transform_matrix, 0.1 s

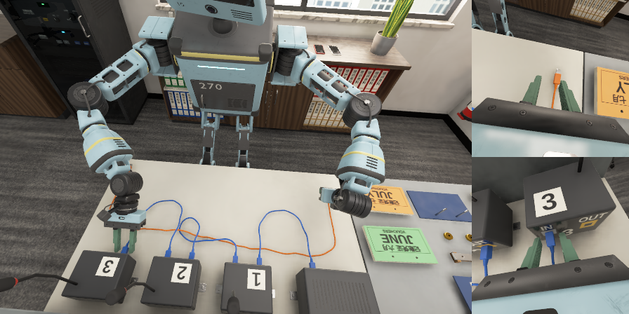R 713 -246 55, 72 1 -70, 1 -100 0, 36. L 443 443 64, -65 3 -76, 4 100 1, 36. Base. Camera 910 99 789, -64 -2 -77, -8 100 3
right matrix: 0.699 0.006 0.715 0.713 0.003 -1.000 0.005 -0.246 0.715 -0.001 -0.699 0.055; gripper: 0.036
left matrix: -0.761 0.039 -0.647 0.443 0.026 0.999 0.030 0.443 0.648 0.006 -0.761 0.064; gripper: 0.036
base: 0.000 0.000 0.000

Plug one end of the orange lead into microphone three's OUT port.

right matrix: 0.732 0.007 0.682 0.698 0.004 -1.000 0.006 -0.248 0.682 -0.002 -0.732 0.074
left matrix: -0.761 0.039 -0.647 0.443 0.026 0.999 0.030 0.443 0.648 0.006 -0.762 0.064
